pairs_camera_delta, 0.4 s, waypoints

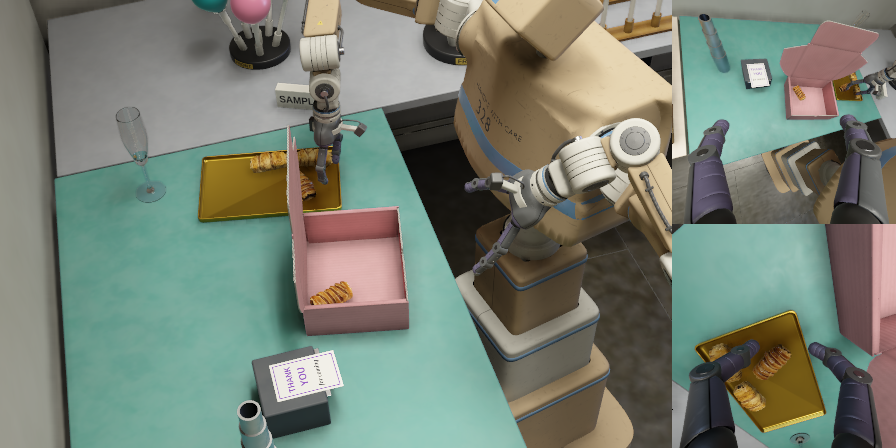R -13 -125 2182, 4 73 69, -33 66 -68, 57, tips 0 -37 146, 0 37 146. L 227 4 1574, -58 38 72, -2 -89 45, 126, tips 0 75 146, 0 -74 147. Base. Camera 1628, -7 -67 -73

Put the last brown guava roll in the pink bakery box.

R: position x=-20 y=-15 z=+31 rotation rx=+2.1 ry=+13.7 rz=+10.0 grip=+1 thumb thumb_x=+0 thumb_y=+0 thumb_z=+0 index index_x=+0 index_y=+0 index_z=+0 | L: position x=+0 y=+0 z=+0 | base forward=+0 left=+0 turn_left=+0.0
